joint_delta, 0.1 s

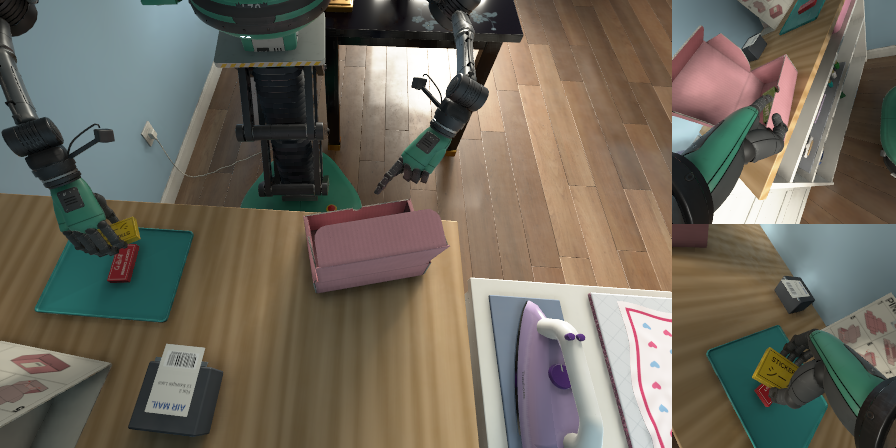R joints 72 74 -81 104 75 -42 8, 516 -297 913, 0 0 -100, 91 42 0, 50, tips 14 13 124, 21 78 125, 4 78 125, -13 78 122, -28 75 109. L joints -26 54 23 119 82 -64 -42, 362 337 877, 1 -2 -100, -68 74 -2, 0, tips 32 -83 88, 27 -144 97, 5 -40 64, -10 -37 59, -21 -38 54. Torso joints 293. Base. Camera 849 172 1551, -47 -1 -88, 1 100 -2

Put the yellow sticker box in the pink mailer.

R523448486500525487456485t499514498i500493499m500496499r500498500l500500500 L500500500500500500500500t500500500i500500500m500500500r499501500l500500500 B500500500
